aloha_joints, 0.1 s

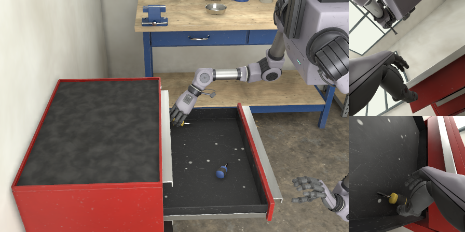R joints -4 21 95 -138 56 100, 462 -244 47, 38 -28 -88, 43 90 -10, 58, tips 15 11 124, 24 83 126, 5 83 125, -14 84 122, -36 84 109. L joints -41 -3 53 -3 109 -2, 76 241 57, 99 0 -11, -11 0 -99, 70, tips 15 -4 124, 24 -90 126, 5 -90 125, -15 -89 122, -37 -89 109. Torso joints 499. Base. Camera 542 1179 1039, -3 -82 -57, -100 4 0
[-0.718, -0.051, 0.923, -0.055, 1.904, -0.034, 0.73, 0.015, -0.004, 0.124, 0.024, -0.090, 0.126, 0.005, -0.090, 0.125, -0.015, -0.089, 0.122, -0.037, -0.089, 0.109, -0.067, 0.361, 1.654, -2.416, 0.973, 1.752, 0.60, 0.015, 0.011, 0.124, 0.024, 0.083, 0.126, 0.005, 0.083, 0.125, -0.014, 0.084, 0.122, -0.036, 0.084, 0.109, 0.499, 0.000, 0.000, 0.000]

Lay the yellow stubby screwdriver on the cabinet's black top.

[-0.718, -0.051, 0.923, -0.056, 1.904, -0.034, 0.74, 0.015, -0.004, 0.125, 0.024, -0.090, 0.126, 0.005, -0.090, 0.125, -0.014, -0.089, 0.122, -0.037, -0.089, 0.108, -0.054, 0.348, 1.584, -2.412, 0.917, 1.723, 0.60, 0.015, 0.010, 0.124, 0.024, 0.083, 0.126, 0.005, 0.083, 0.125, -0.014, 0.084, 0.122, -0.036, 0.084, 0.110, 0.499, 0.000, 0.000, 0.000]
